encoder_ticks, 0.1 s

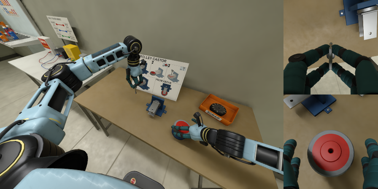R joints 95 59 -120 133 -141 40 -34, 440 -100 939, 49 42 -76, 65 -76 0, 112, tips 18 -66 131, 19 66 132, -19 66 131, -19 -66 131. L joints 87 45 -74 88 -93 104 -69, 524 235 1070, 0 0 -100, -36 -93 0, 0, tips 18 7 131, 19 -8 131, -19 -7 130, -19 7 130. Torso joints 733. Base. Camera 129 31 1435, 65 26 -71, 38 -93 0
3129,2724,686,3558,445,2508,1658,112,18,-66,131,19,66,132,-19,66,131,-19,-66,131,3042,2561,1207,3044,994,3233,1264,0,18,7,131,19,-8,131,-19,-7,130,-19,7,130,733,0,0,2048

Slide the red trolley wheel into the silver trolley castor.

3072,2698,689,3521,381,2492,1690,112,18,-66,132,19,66,131,-19,66,131,-19,-67,131,3042,2561,1207,3045,995,3233,1264,0,18,-20,115,19,35,92,-19,34,89,-19,-34,92,733,0,0,2048
